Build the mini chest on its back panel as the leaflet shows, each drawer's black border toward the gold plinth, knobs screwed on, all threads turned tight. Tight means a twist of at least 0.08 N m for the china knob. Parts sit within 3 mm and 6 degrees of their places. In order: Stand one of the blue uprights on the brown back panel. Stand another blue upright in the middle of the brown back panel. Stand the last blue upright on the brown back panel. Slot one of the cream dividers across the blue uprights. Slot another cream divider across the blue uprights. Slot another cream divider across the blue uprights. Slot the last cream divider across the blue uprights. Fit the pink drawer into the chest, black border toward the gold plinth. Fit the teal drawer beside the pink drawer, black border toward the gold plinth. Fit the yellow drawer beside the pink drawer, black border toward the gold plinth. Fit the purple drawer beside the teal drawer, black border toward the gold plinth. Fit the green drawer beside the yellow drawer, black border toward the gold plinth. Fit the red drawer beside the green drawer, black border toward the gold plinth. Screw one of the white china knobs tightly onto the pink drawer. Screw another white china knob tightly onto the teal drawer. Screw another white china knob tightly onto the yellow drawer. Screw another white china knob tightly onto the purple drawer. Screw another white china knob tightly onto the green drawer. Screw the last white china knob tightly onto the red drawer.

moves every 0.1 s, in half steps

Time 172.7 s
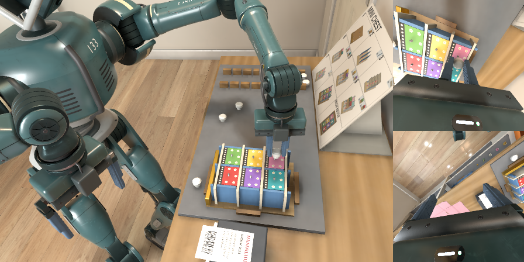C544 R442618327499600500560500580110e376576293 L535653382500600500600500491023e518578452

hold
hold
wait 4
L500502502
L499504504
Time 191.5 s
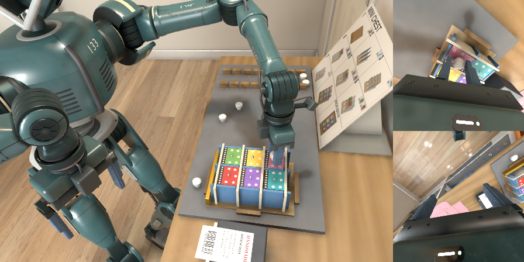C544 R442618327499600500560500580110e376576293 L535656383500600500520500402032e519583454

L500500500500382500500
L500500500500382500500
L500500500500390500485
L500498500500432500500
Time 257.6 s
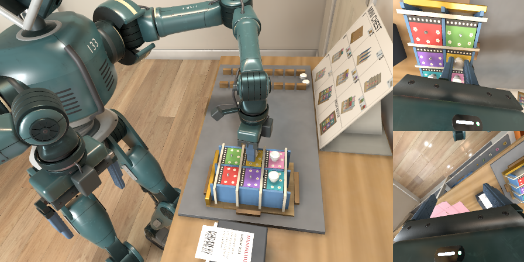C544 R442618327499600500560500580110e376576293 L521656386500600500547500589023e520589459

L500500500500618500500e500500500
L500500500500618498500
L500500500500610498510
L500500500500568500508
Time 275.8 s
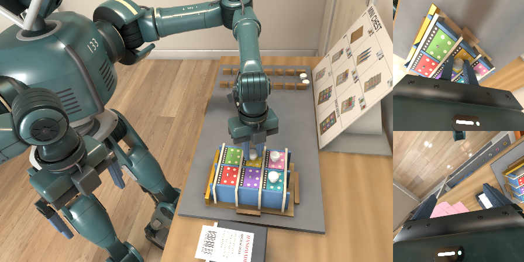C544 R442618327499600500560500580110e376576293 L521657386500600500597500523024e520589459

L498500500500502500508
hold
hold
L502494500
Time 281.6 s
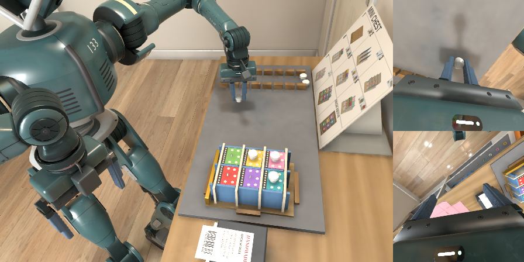C544 R442618327499600500560500580110e376576293 L519666460500600500400500504023e484596525

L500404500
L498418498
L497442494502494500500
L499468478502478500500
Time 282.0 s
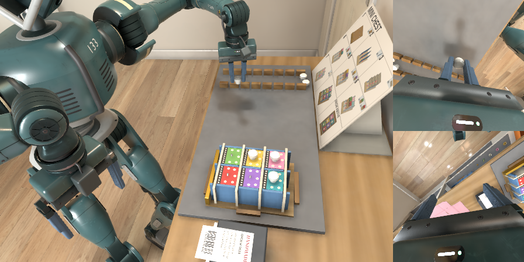C544 R442618327499600500560500580110e376576293 L518646459500600500400500502024e484597525

L500488456500460502500
L499498430500436502500
L498500407500418500500
L499500395500408500500
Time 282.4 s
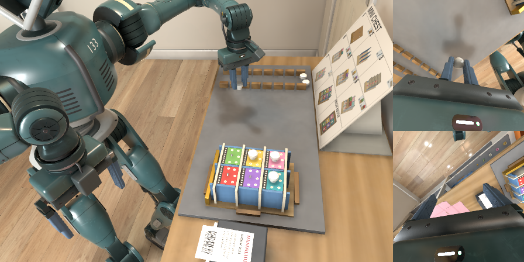C544 R442618327499600500560500580110e376576293 L518644445500600501409500458023e496593515

L499500393498402500500e572470412
L497500394498400500500e563468409
L497498394498400500500e555470406
L499500393500402500500e548474401
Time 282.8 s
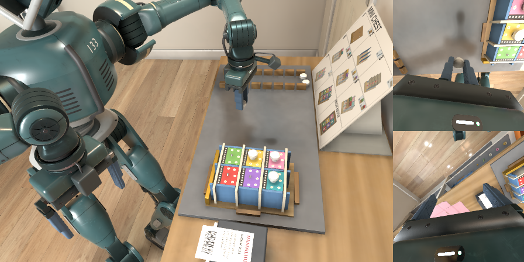C544 R442618327499600500560500580110e376576293 L518644421499600500461500408023e511586495

L498500391500402500500
L497500394500402500500
L497500394498400500500
L497498394498400500500
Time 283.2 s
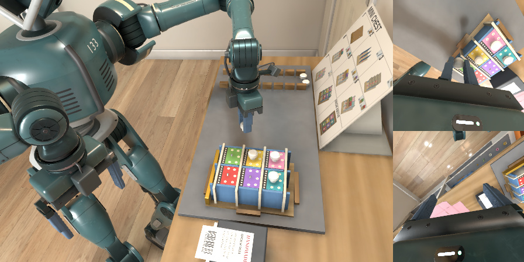C544 R442618327499600500560500580110e376576293 L518645398499600500533501406023e518583472

L499498393500402500500e505484397
L499500397500406500500
L498500407498416500500
L497504432498436498500
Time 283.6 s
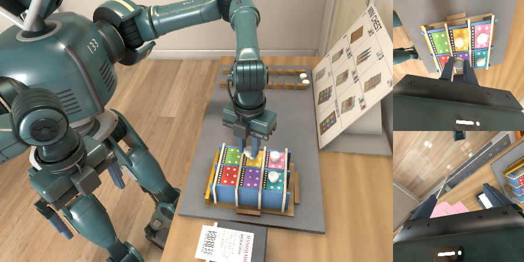C544 R442618327499600500560500580110e376576293 L518644376499600500586501449023e518581450

L499510458500458498500
L501526480500480500500
L501542494498494500500
L500540500
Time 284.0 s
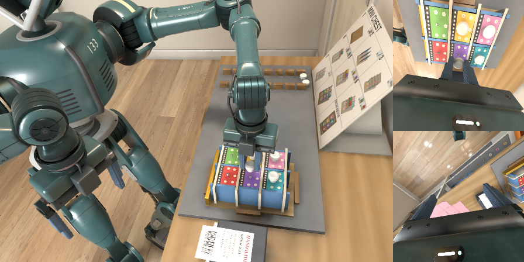C544 R442618327499600500560500580110e376576293 L517650370500600500594500467023e517583443

L500524502500500500500
L500510500
L500504500
hold
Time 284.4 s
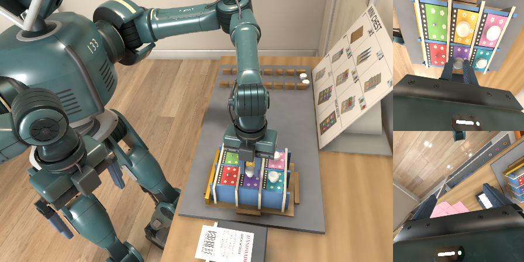C544 R442618327499600500560500580110e376576293 L517653370500600500594500467023e517585443

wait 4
L500502500
hold
L500504500
L502506500
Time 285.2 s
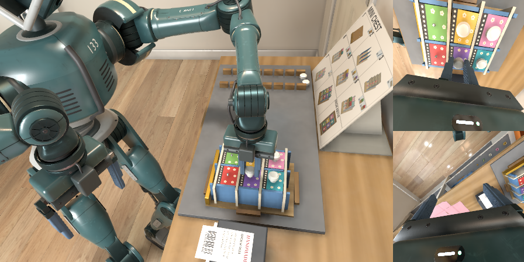C544 R442618327499600500560500580110e376576293 L517654370500600500594500467023e517585443

L502508500
L500510500
hold
L500504500500508500500
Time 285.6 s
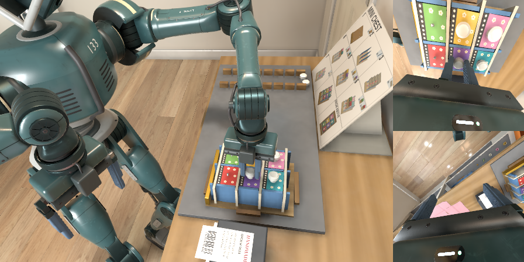C544 R442618327499600500560500580110e376576293 L518655370500600500594500467023e518586443

L500504500500548500500
L500504500500592500500
L500504500500614500500
L500504500498618500500e501500504
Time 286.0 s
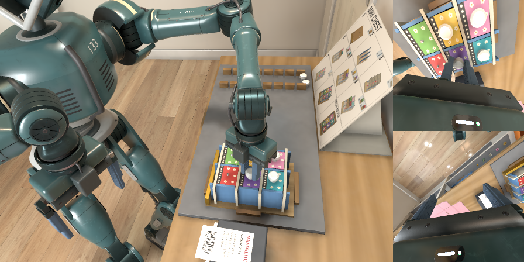C544 R442618327499600500560500580110e376576293 L518656370500600500561500421023e518587443

L500504500498618500500
L500504500500618498500
L500504500500620498500
L500504500498620500500
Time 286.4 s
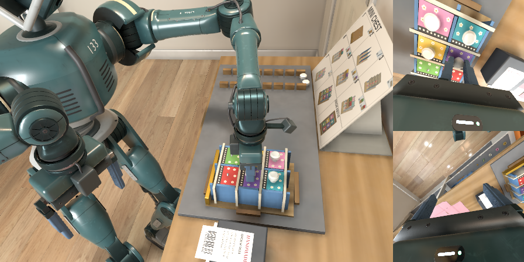C544 R442618327499600500560500580110e376576293 L517656370500600500489500401023e518587443

L500504500498618500500
L500504500500618500500
L500504500500618500500
L500504500498618500500e501500504
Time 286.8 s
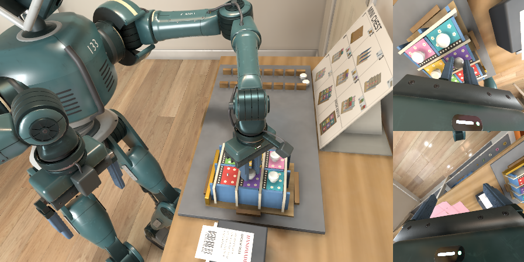C544 R442618327499600500560500580110e376576293 L518656370500600500411500455023e518589443

L500504500498620500500
L500504500500620498500
L500504500500618498500
L500504500500618500500
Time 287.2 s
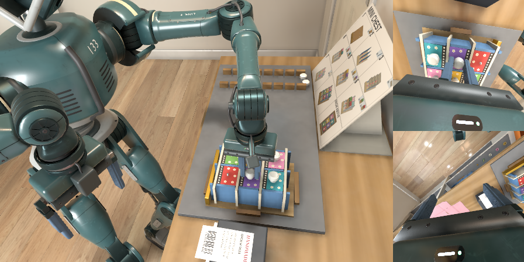C544 R442618327499600500560500580110e376576293 L518656370500600500409500541023e518590443

L500504500500618500500
L500504500498618500500
L500504500498620500500e501498504
L500504500500620498500
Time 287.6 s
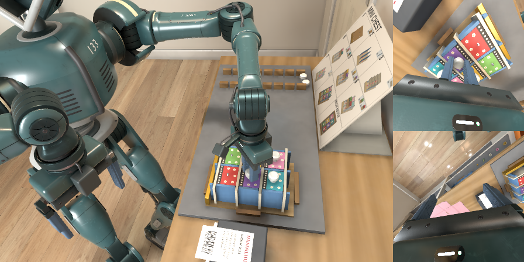C544 R442618327499600500560500580110e376576293 L518656370499600500474500597023e518590444

L500504500500618498500
L500504500500618500500
L500504500498618500500
L500504500498620498500
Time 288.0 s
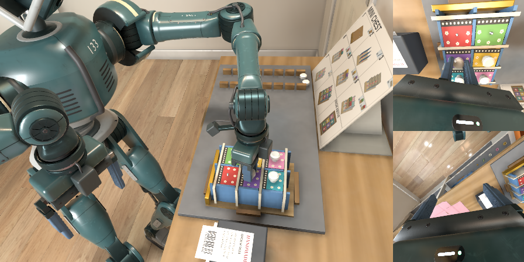C544 R442618327499600500560500580110e376576293 L518656370500600500558500581023e518591444

L500504500500620498500
L500504500500610500500e500500500
L500504500500570500500
hold
